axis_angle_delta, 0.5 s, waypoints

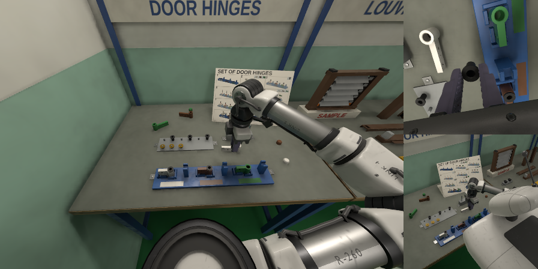R 599 -147 119, 3 -1 -100, -100 0 -3, 22. Base. Camera 252 -3 519, 72 -3 -69, -4 -100 0

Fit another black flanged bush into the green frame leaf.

position: -5.6 -5.3 -0.8; rotation: -0.09 0.99 -0.14 0.4; gripper: 2.0
base: 0.0 0.0 0.0
